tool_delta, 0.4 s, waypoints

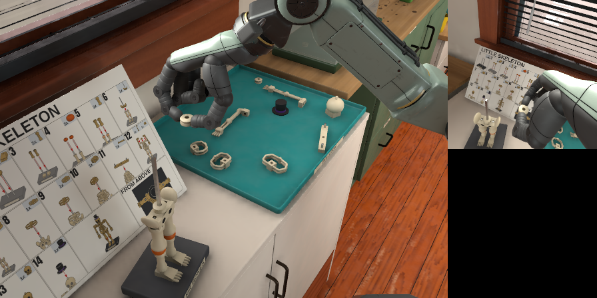R -59 415 576, -21 93 -29, -84 -1 55, 7, tips 23 37 128, 24 73 130, 8 54 76, -14 52 68. Camera 694, 0 63 78, 100 0 0

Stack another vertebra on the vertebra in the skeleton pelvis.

R568477518504501493493t500503499i501496498m500499501r500499501
